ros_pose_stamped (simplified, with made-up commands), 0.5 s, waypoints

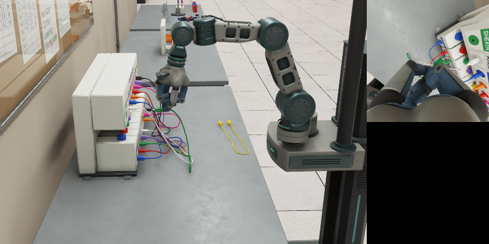R 563 178 232, 20 0 -98, 24 -97 5, 0, tips 0 5 148, -23 0 93, 0 20 156, 16 0 122. Base. Camera 565 1698 789, -3 -93 -37, -100 4 -1
pose: {position: {x: 0.5632, y: 0.1783, z: 0.2322}, orientation: {x: 0.987, y: 0.125, z: 0.099, w: 0.011}}
gripper: {position: 0.0000}
thumb: {thumb_x: 0.0000, thumb_y: 0.0047, thumb_z: 0.1481}
index: {index_x: -0.0232, index_y: 0.0000, index_z: 0.0933}
middle: {middle_x: 0.0000, middle_y: 0.0196, middle_z: 0.1558}
ring: {ring_x: 0.0162, ring_y: 0.0000, ring_z: 0.1215}
base: {forward: 0.0000, left: 0.0000, turn_left: 0.000}

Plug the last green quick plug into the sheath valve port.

pose: {position: {x: 0.6328, y: 0.1819, z: 0.2142}, orientation: {x: 0.992, y: -0.044, z: 0.120, w: 0.004}}
thumb: {thumb_x: 0.0000, thumb_y: 0.0061, thumb_z: 0.1481}
index: {index_x: -0.0239, index_y: 0.0000, index_z: 0.0979}
middle: {middle_x: 0.0000, middle_y: 0.0061, middle_z: 0.1486}
ring: {ring_x: 0.0242, ring_y: 0.0000, ring_z: 0.1056}
base: {forward: 0.0002, left: 0.0000, turn_left: 0.000}
